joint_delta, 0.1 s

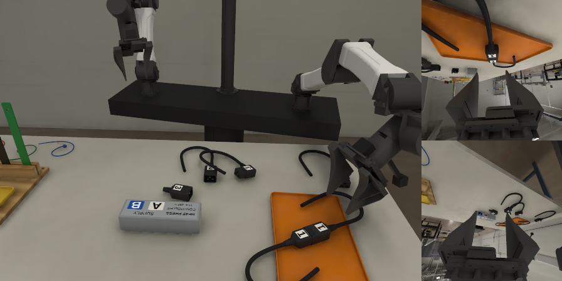R joints 13 -23 117 55 78 -18, 301 -223 215, 44 31 -84, -57 82 1, 62. L joints -19 63 33 66 43 -65, 613 391 94, 43 -62 -65, 80 59 -4, 58. Camera 1193 266 539, -84 -23 -49, -26 97 -1

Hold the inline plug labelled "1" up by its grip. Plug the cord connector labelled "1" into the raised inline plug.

L476501417599496469499
